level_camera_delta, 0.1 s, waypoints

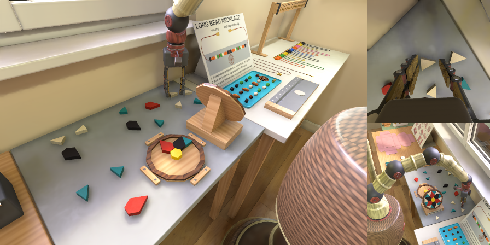R -19 415 711, -1 100 3, 98 0 19, 48. Camera 1202, 3 64 77, 100 -5 0

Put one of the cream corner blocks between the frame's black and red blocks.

R500499500500499500485
